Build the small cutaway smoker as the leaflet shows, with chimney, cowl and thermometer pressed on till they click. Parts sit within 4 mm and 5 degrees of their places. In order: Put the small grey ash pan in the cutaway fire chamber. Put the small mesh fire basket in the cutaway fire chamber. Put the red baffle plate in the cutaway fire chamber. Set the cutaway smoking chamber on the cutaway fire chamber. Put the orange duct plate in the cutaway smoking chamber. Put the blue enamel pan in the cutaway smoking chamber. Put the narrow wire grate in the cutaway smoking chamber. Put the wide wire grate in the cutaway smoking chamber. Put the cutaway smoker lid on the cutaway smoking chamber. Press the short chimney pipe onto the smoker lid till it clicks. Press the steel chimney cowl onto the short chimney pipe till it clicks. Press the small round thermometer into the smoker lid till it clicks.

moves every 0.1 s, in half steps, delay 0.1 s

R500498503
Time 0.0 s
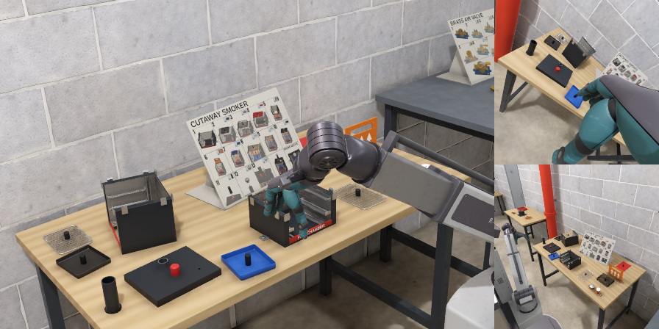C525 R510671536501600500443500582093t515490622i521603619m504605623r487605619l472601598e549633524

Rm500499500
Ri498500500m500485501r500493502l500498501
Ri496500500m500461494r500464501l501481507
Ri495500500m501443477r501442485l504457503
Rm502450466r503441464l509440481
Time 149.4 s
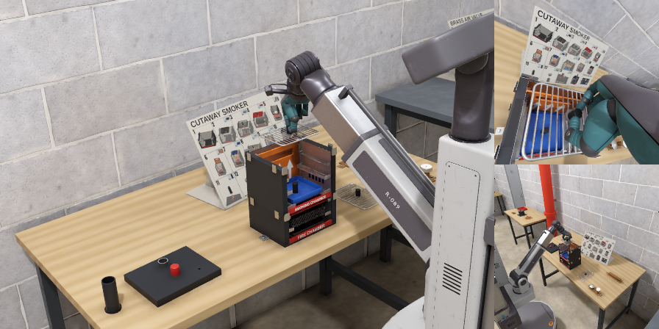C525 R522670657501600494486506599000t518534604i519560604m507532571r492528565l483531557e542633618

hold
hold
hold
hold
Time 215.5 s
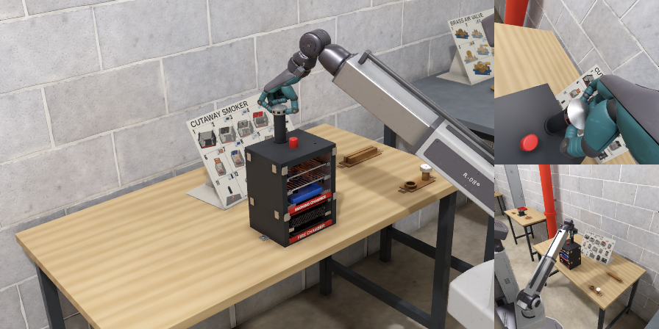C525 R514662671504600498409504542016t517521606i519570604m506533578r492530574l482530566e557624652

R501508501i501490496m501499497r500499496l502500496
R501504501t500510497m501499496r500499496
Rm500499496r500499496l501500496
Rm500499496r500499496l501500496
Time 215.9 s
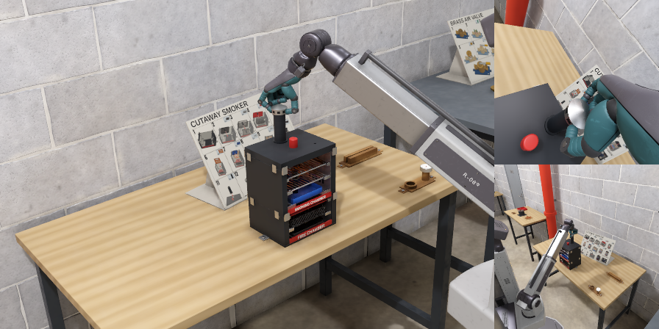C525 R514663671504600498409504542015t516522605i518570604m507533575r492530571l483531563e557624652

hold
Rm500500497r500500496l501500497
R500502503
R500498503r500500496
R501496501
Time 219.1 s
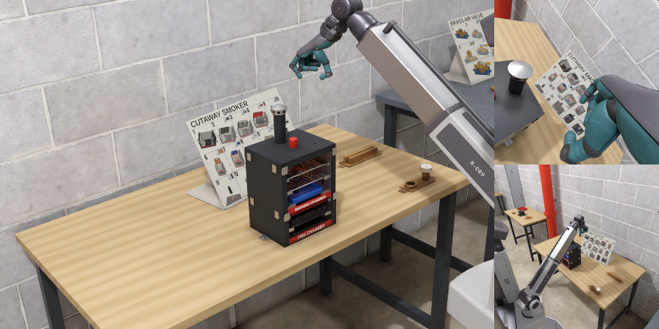C525 R541645696505600497412506547031t515513608i515582609m506536587r492532578l482532570e579608673

R598510562
R597520557501504499500
R597534551500506497500
R595548547500506497500
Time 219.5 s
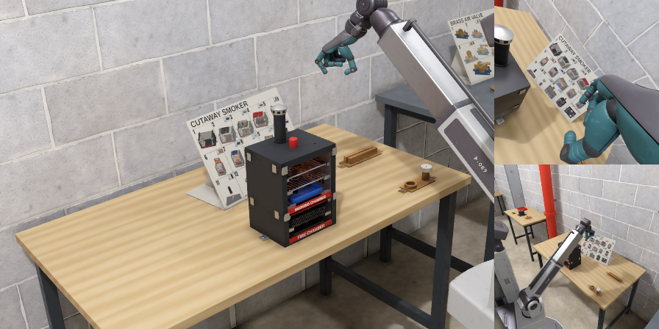C525 R561647708505600496413506550031t515513608i515582609m506536587r492532578l482532570e596610683

R587558541499504499500
R581570536499504499500
R576578529500504497500
R575584525500504497500
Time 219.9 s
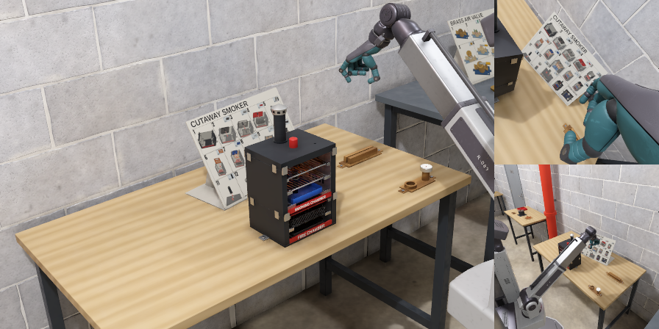C525 R579659717506600495415507553031t515513608i515582609m506536587r492532578l482532570e611621689

R573586524501504499500
R572586522501504499500
R572586519499504499500
R573586518499504499500
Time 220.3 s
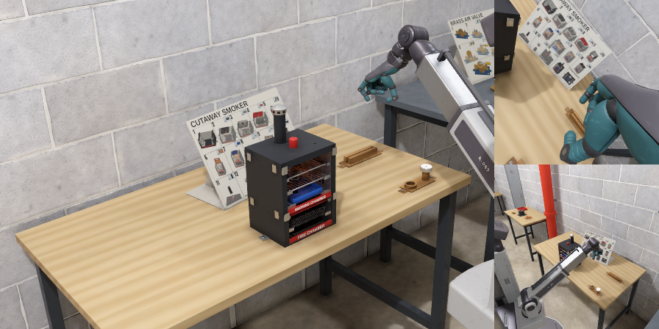C525 R595677721506600496417508555031t515513608i515582609m506536587r492532578l482532570e625637691

R574586517500504497500
R573584512500504497500
R573586510
R574586508500504500500
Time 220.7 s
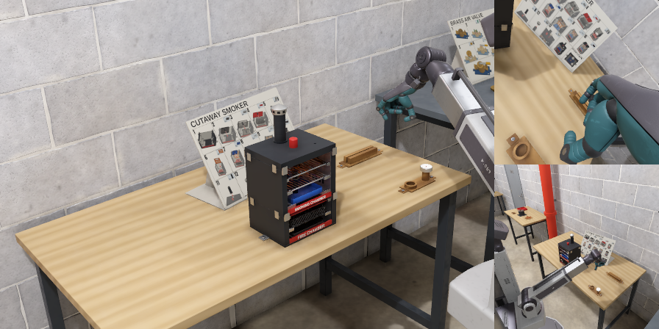C525 R610695724507600494419509557031t515513608i515582609m506536587r492532578l482532570e637652692

R575586507500504497500
R574584505500504497500
R571582503500504497500
R564574501
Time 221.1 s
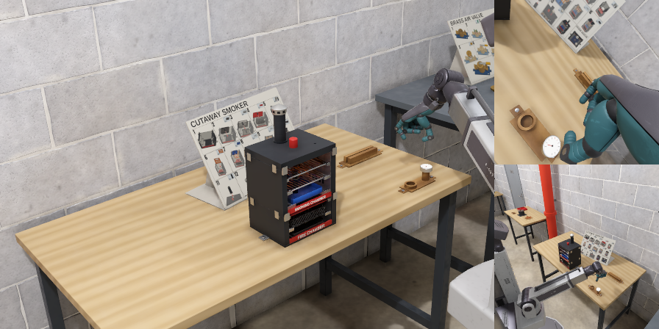C525 R625713725507600494420509559031t515513608i515582609m506536587r492532578l482532570e650668691

R551558501500502500500
R534538501500502500500
R514518499
hold
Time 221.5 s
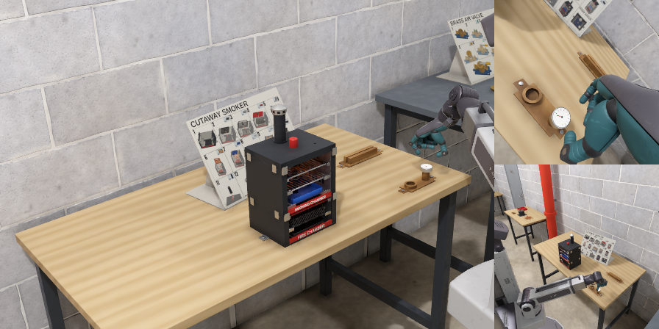C525 R636726725507600494421509561031t515513608i515582609m506536587r492532578l482532570e659679690

hold
hold
hold
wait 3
R493514496t500502500i500498500
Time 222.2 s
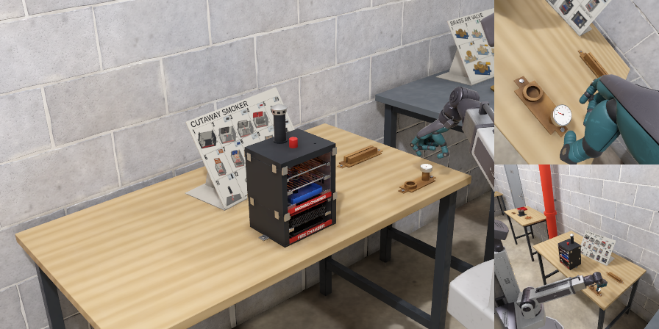C525 R637726724507600494421509561031t515513608i515582609m506536587r492532578l482532570e659679689

R487528493t501505499i501494499m500499498r500499498l500500499
R487536493t500502500i500498500m500499500r500499500l500500501
R494538497t501505499i501495498m500499498r500499497l501500499
R497534500t501499499i500502498m500501501r499500500l500500501
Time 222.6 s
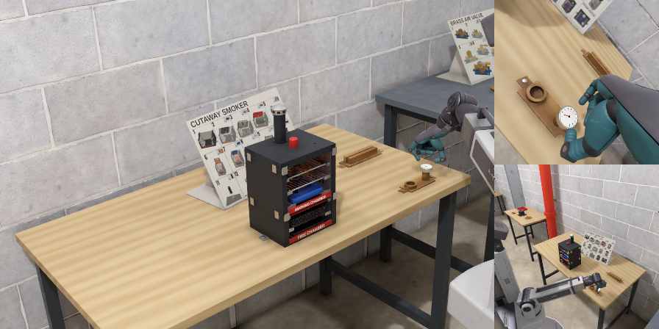C525 R635731723507600494421510561025t515517607i516578608m506536586r492531578l482532570e657683688

R500528500t500498500m500501501
R500514500r500500501
Rt500499500
hold
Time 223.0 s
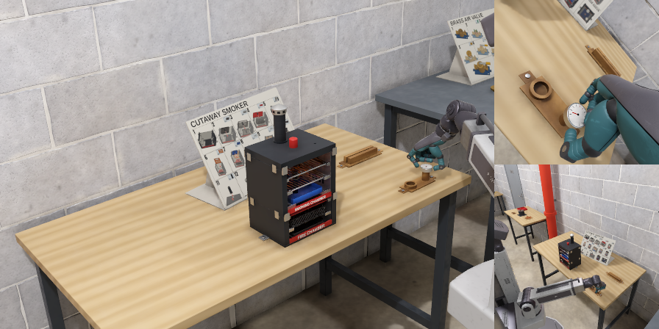C525 R635736723507600494421510561027t516516607i516580606m506536587r491531578l482532570e657687688

R500502503
Rt500502500i500498499
Rt501505498i501495499
hold
Rt501504498
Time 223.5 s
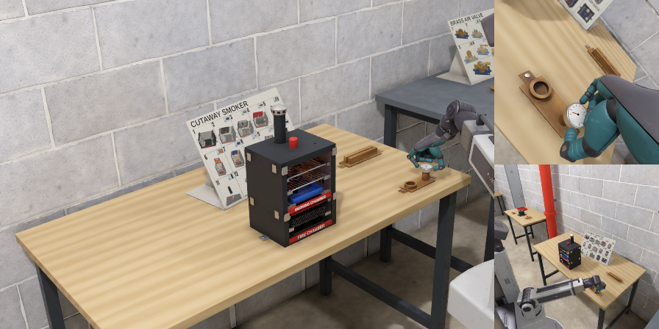C525 R635736723507600494421509561024t516518607i516578606m506536587r491531578l482532570e657688688

Rt500504499i500495500
Rt500504499i500495500
Rt500500499i500495500
Rt501510498i502490496m500499498r500500498l501500499
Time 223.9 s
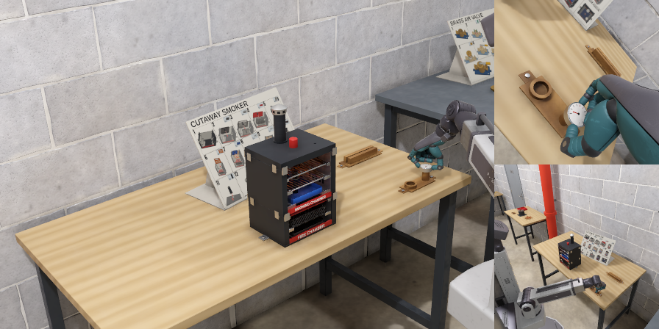C525 R635736723507600494421509561018t517522605i517573606m506536587r491531578l482532570e657688688

Rt502520493i504480489m500498496r500499496l501499497
Rt503528488i505474483m500498496r500499496l502499496
Rt503528487i505476484m500498496r500499496l502499496
Rt503529485i504475484m500498496r500499496l502500496
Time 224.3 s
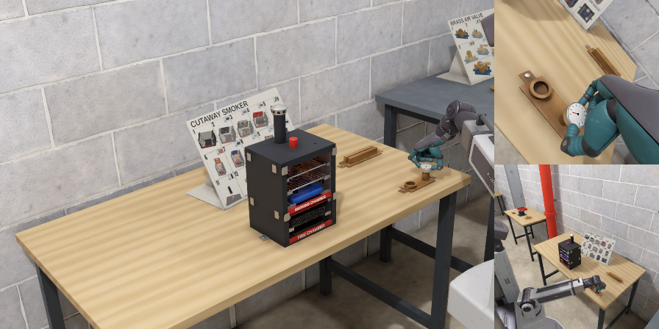C525 R635736723507600494421510561015t517523605i518570605m506535583r492530576l482531567e657688688

R499500501m500499496r500499496l501500496
Ri504475485m500499496r500499496l501499496
Rt504529484m501499496r500499496l501499496
Rt505529485m501499496r500499496l501499502
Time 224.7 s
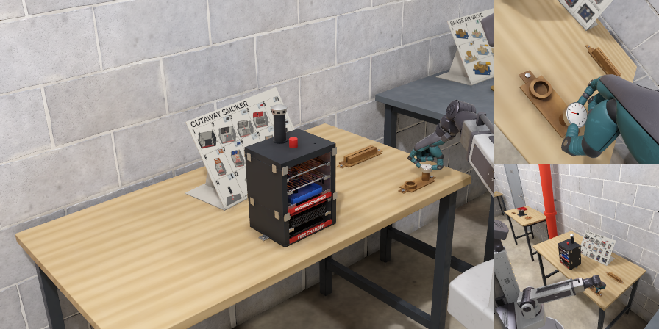C525 R635736723508600494421510561014t516523606i519570604m506533578r492529571l484530562e657687688

hold
hold
Rt503530485
R499500501500500500500
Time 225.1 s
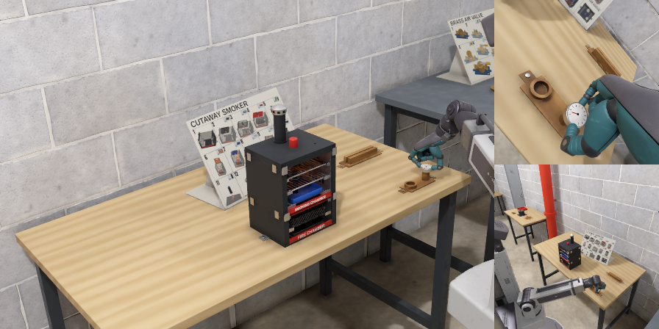C525 R635736723508600494421510561013t517523606i517570604m507532575r492528570l484529562e657687688

hold
hold
hold
hold
hold
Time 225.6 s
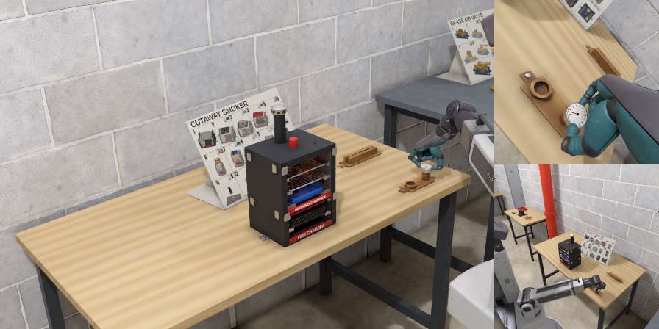C525 R635736723508599494421510561013t516523606i517570604m507532575r492528570l484529562e657687688

R499484501
R499464501
R493438502
R483420501
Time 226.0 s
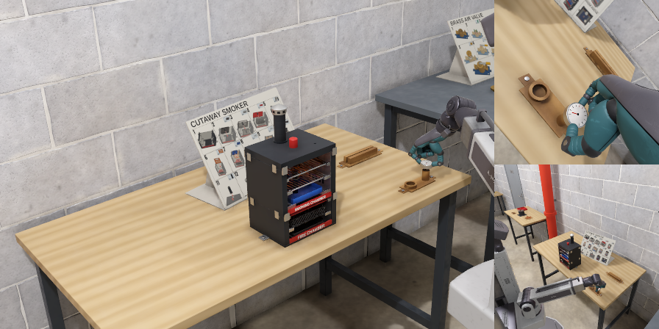C525 R635731723508599494421510561013t516523606i517570604m507532575r492528570l484529562e657685688

R456416498499500499500
R432422492
R413432485497502497500
R404440483497502497500
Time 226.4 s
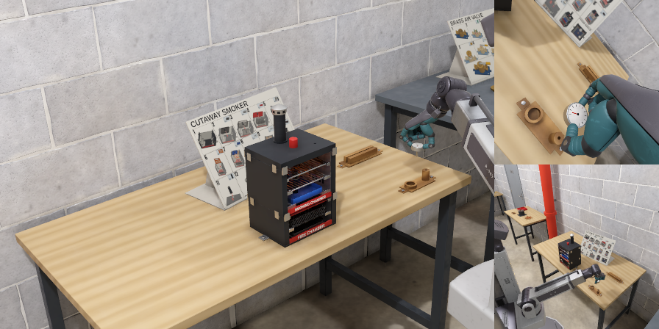C525 R624715722509599493422511561013t516523606i517570604m507532575r492528570l484529562e650671688

R403444479497502497500
R404444475
R407444469497502500500
R409444466496502499500
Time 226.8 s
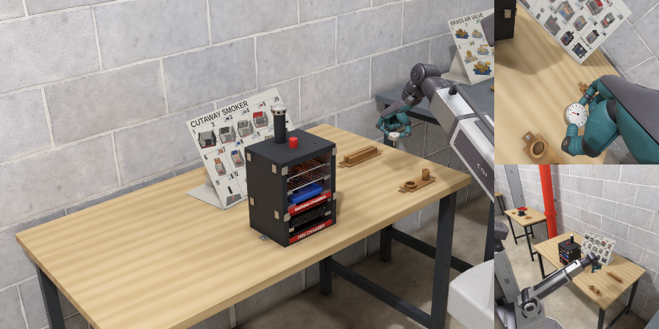C525 R604703717511599491423514562013t516523606i517570604m507532575r492528570l484529562e632660685

R412444463
R412444460496500499500
R413444456496500499500
R414442451496502499500
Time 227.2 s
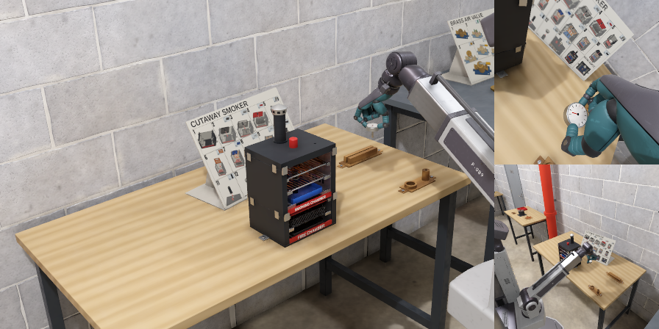C525 R585691708513598489424517562013t516523606i517570604m507532575r492528570l484529562e615649680

R418444447496502499500
R420444446
R424444441496502499500
R426444438
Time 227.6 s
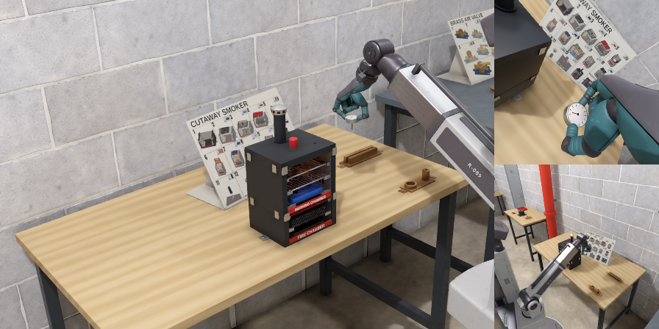C525 R568679697514598487425519563013t516523606i517570604m507532575r492528570l484529562e599638673

R426450432496502499500
R429456430496500499500
R429464424494500497500
R433474419
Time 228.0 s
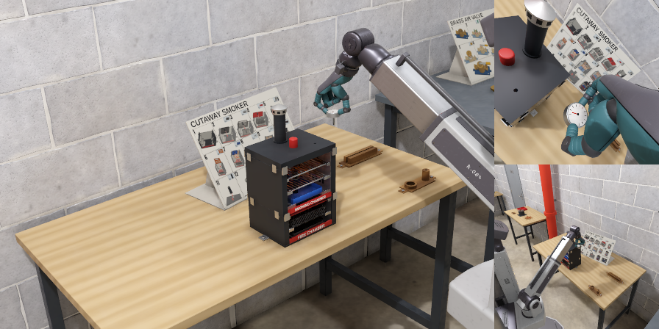C525 R552669682516597485426522563013t516523606i517570604m507532575r492528570l484529562e584628662

R438490419496502499500
R447504424496502499500
R464522445
R482532470499500499500
